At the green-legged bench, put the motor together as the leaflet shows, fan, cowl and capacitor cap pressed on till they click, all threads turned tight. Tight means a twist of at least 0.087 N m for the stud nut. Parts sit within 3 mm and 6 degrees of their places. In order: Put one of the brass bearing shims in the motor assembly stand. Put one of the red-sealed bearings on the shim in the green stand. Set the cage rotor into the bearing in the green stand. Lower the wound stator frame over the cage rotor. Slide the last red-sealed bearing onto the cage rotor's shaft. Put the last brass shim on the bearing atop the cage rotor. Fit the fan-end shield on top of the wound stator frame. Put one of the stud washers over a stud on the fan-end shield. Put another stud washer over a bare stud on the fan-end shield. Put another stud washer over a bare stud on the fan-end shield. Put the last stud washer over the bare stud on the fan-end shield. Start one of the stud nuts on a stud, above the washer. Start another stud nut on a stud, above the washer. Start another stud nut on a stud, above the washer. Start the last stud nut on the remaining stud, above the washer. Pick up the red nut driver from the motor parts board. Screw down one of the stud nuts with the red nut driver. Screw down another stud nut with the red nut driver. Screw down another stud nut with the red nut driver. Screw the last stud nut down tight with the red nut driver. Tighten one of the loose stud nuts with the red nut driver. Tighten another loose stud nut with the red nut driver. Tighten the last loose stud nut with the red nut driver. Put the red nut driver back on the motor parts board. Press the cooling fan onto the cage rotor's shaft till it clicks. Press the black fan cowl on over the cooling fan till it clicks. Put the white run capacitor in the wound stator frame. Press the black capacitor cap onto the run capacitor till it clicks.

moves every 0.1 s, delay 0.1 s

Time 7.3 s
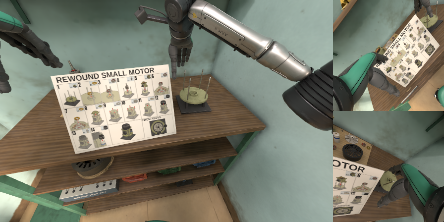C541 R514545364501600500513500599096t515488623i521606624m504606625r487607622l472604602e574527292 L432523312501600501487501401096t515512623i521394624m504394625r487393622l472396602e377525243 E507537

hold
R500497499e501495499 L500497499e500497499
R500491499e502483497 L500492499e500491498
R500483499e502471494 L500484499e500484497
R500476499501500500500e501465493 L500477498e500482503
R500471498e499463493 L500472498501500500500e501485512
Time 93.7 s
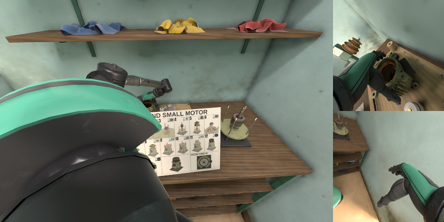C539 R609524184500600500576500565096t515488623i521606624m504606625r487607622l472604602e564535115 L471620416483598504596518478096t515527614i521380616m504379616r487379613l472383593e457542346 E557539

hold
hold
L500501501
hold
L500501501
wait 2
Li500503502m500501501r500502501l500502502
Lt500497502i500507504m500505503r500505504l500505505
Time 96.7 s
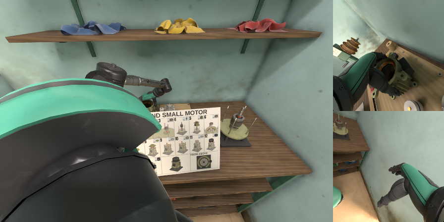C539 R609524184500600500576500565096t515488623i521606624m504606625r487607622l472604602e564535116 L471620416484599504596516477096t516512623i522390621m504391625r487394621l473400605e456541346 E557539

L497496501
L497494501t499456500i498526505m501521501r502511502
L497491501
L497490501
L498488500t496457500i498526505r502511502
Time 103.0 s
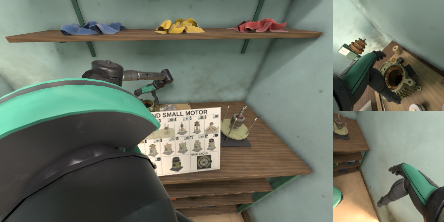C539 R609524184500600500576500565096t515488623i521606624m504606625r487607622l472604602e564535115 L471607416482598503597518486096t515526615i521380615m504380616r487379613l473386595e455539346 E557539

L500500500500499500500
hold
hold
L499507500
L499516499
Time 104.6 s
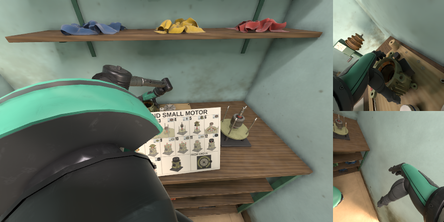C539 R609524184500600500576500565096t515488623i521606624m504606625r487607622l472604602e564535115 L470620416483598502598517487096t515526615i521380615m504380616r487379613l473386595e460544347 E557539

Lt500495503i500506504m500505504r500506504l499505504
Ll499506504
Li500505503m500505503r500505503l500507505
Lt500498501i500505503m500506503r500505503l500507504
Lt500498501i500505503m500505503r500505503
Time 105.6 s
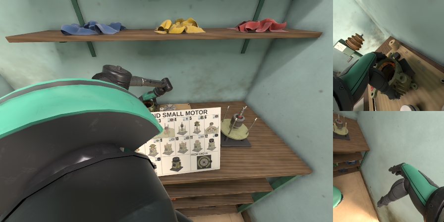C539 R609524184500600500576500565096t515488623i521606624m504606625r487607622l472604602e564535115 L470620416483598502598518487096t515518620i521388620m504392625r488392621l472398603e460544347 E557539

Lt501474505i500514505m500509501r500505501
Lt501456504i499523506m500514502r500506502
Lt501451502i499526506m500517502r501507502
Lm500518501r501510502
Lt504452501m501519501
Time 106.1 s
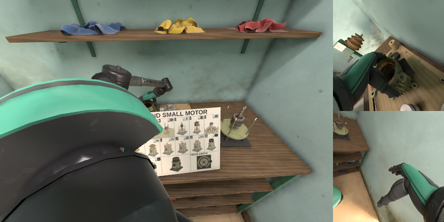C539 R609524184500600500576500565096t515488623i521606624m504606625r487607622l472604602e564535116 L470620416483599503598517487096t513513622i522391622m504392625r487394621l472397603e460544347 E557539

hold
Li498525505
hold
hold
L498500502t504455500i497526505r501511503
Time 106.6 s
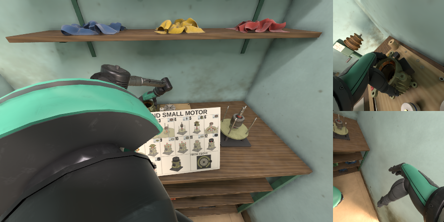C539 R609524184500600500576500565096t515488623i521606624m504606625r487607622l472604602e564535116 L471620416484599503598516486096t514511622i522390621m504391624r487393621l472397603e459543347 E557539

L497499502
L497497502m501522502r502512503
L497496502
L498493502
L498492502
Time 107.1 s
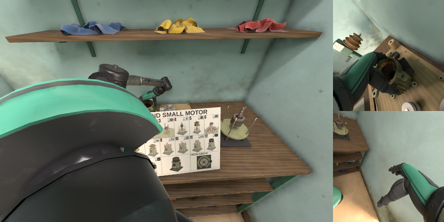C539 R609524184500600500576500565096t515488623i521606624m504606625r487607622l472604602e564535115 L471619416486599503598514485096t515511623i522390621m503391625r487394621l472397603e458543347 E557539

L497490501
L497488501t499457500i496527505r502510502
L498487500t496458500m502522501
L501486499t497454499i499526506m501517502r501507501
hold
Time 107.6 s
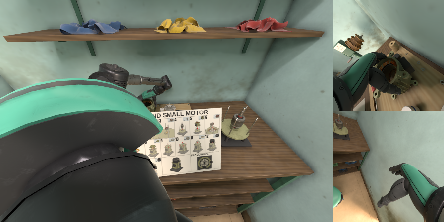C539 R609524184500600500576500565096t515488623i521606624m504606625r487607622l472604602e565535114 L470618416484599502598516487096t521510623i521390621m503391625r486395622l472397603e458542345 E557539

hold
L501487497
L501487498i498528506m502519501r502509502
hold
hold
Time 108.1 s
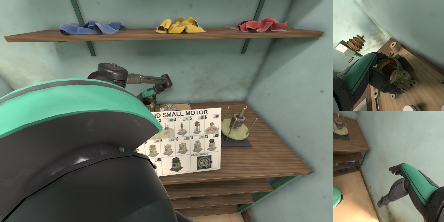C539 R609524184500600500576500565096t515488623i521606624m504606625r487607622l472604602e564535115 L470615416483599502598517487096t521509623i523389621m502390625r486394621l472397603e458542346 E557539

L502492497500501501500
L502490497
L503488497
L502487497501501501500
L503487497501502501500
L503485497500502501500
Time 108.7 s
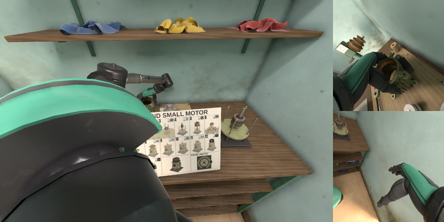C539 R609524184500600500576500565096t515488623i521606624m504606625r487607622l472604602e564535115 L471614416483598502597517486096t521509623i523389621m502391625r486394621l472397603e457541345 E557539

L507481496500504500500
L510476494500506500500
L514470492501508501500
L516465491500511501500
L521462489500514500500
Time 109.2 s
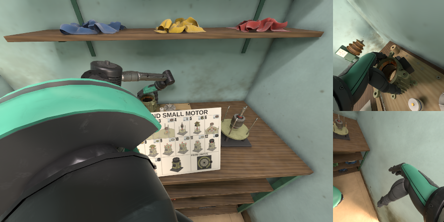C539 R609524184500600500576500565096t515488623i521606624m504606625r487607622l472604602e564535114 L474608415483599503596517479096t521509623i523389621m502391625r486394621l472397603e453539344 E557539

L525461488500516500500
L528466487500518501500
L529473487500519501500
L529480486500520500500
L530482486501520500500
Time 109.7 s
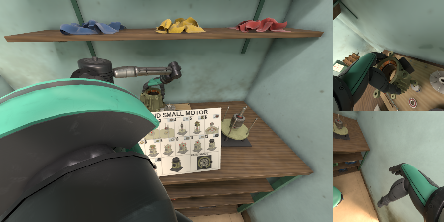C539 R609524184500600500576500565096t515488623i521606624m504606625r487607622l472604602e564535115 L486593410484598508585518451096t521509623i523389621m502391625r486394621l472397603e448536343 E557539

L529483486501520500500
L529483486500520500500
L528483486500519500500
L529483486500519500500
L529483486501520500500
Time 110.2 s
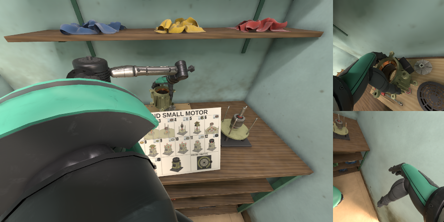C539 R609524184500600500576500565096t515488623i521606624m504606625r487607622l472604602e564535115 L501588404489598513563517424096t521509623i523389621m502391625r486394621l472397603e446535342 E557539

L529482486501520500500
L528482486500519500500
L528482486500519500500
L528483486501520500500
L528483486501520500500
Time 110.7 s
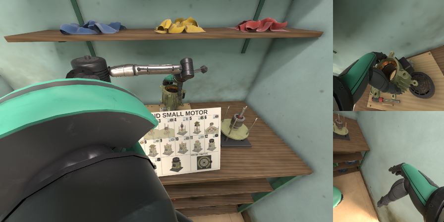C539 R609524184500600500576500565096t515488623i521606624m504606625r487607622l472604602e564535115 L516583399493599516534517407096t521509623i523389621m502391625r486394621l472397603e445535342 E557539

L527482486501520500500
L528482486501520499500
L528482487501519499500
L528483486500519500500
L528482486500520500500
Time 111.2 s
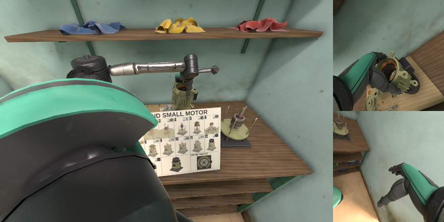C539 R609524184500600500576500565096t515488623i521606624m504606625r487607622l472604602e564535115 L530577393500598517500517402096t521509623i523389621m502391625r486394621l472397603e446534342 E557539

L528483486501520499500
L527482487501520499500
L527483487501520499500e505496503
L527482487501520499500e506496503
L527482486500519499500e507496504
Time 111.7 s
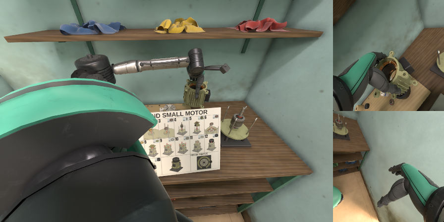C539 R609524184500600500576500565096t515488623i521606624m504606625r487607622l472604602e564535115 L545573388505599516466517408096t521509623i523389621m502391625r486394621l472397603e449534343 E557539

L527482487500519499500e509498504
Re501500500 L527483487501519499500e510497503
Re502500500 L527482487501520499500e511496504
L527482487501520499500e512497505
L527482487501520499500e514498505
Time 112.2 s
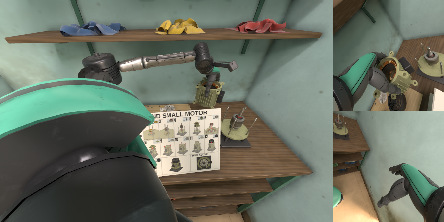C539 R609525184500600500576500565096t515488623i521606624m504606625r487607622l472604602e564536115 L558569383510599513439517422096t521509623i523389621m502391625r486394621l472397603e454533345 E557539

L527483486501519499500e516498505
L527482487500519499500e517497505
Re500500499 L527481487500520499500e518495504
L527483487500520499500e519496502
L527484487501519499500e521498503
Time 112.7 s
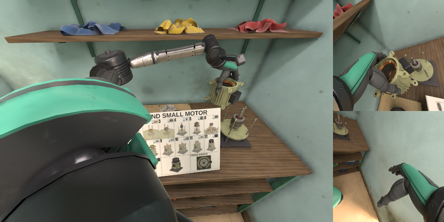C539 R609525184500600500576500565096t515488623i521606624m504606625r487607622l472604602e564536115 L574563377514599508414516451096t521509623i523389621m502391625r486394621l472397603e463532347 E557539

L527489488501519499500e522499501
L527491488500519499500e524500502
L527495488500520499500e526501501
L526498487500520498500e528502500
L525501488500519498500e526504498
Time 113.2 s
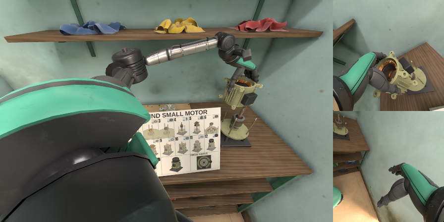C539 R609524184500600500576500565096t515488623i521606624m504606625r487607622l472604602e564535115 L589560372516599502403516484096t521509623i523389621m502391625r486394621l472397603e476531349 E557539

L523504489500516498500e525506497
L517508491500512499500e520505497
L510509494501508499500e513505498
L503508496501504499500e504505499
L499504498e500504500
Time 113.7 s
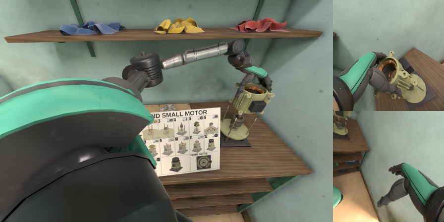C539 R609524184500600500576500565096t515488623i521606624m504606625r487607622l472604602e564536115 L599567368517599498402517509096t521509623i523389621m502391625r486394621l472397603e488534348 E557539

L498500498500500499500e499502500
L498498498500500499500e499501500
L499497497e499500500
Le499499500
hold
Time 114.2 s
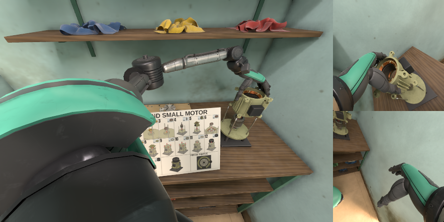C539 R609524184500600500576500565096t515488623i521606624m504606625r487607622l472604602e564535115 L600572367517599498402517510096t521509623i523389621m502391625r486394621l472397603e489536347 E557539

L498492498500500498500
hold
hold
hold
L498492498
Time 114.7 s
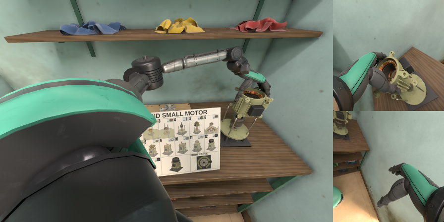C539 R609524184500600500576500565096t515488623i521606624m504606625r487607622l472604602e564536115 L600572367518598497402518510096t521509623i523389621m502391625r486394621l472397603e489536347 E557539

L498491497
L497490497
hold
hold
hold
L498492498
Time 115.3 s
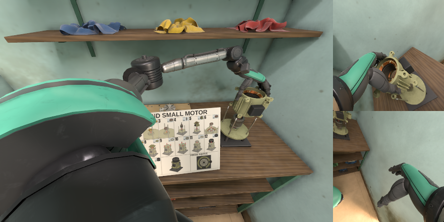C539 R609524184500600500576500565096t515488623i521606624m504606625r487607622l472604602e564536115 L600571367518598497402518510096t521509623i523389621m502391625r486394621l472397603e488536348 E557539

hold
L497492500500500501500
L497492502499500502500
L497492502498500502500
L498492501498500502500
hold
